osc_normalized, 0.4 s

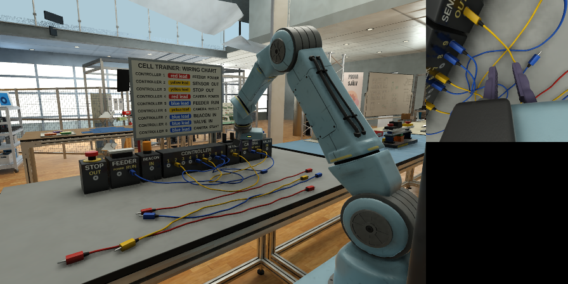R 621 -138 102, 31 -26 -92, -66 -75 -1, 25. Base. Camera -112 507 293, 81 -56 -17, -57 -82 -1

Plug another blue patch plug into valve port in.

[-0.193, -0.177, -0.072, -0.027, -0.023, -0.454, 0.31, 0.000, 0.000, 0.000]
